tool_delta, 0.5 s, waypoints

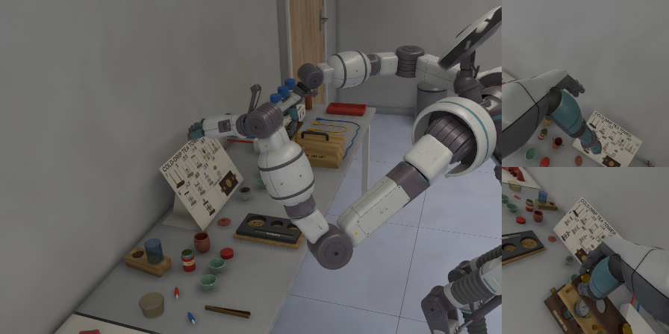R 66 914 1997, 1 100 -1, -100 1 -7, 20, tips 21 37 153, 33 76 154, 9 80 154. L -169 670 1534, -20 49 85, 97 1 23, 119, tips 21 14 152, 30 -130 154, 6 -130 154. Base. Camera 1189, -4 47 88, 100 8 0

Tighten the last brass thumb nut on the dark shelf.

R498504500500500600483t501512497i499496498m499493498 L500500501t500500500i500500500m500500500 B500500500
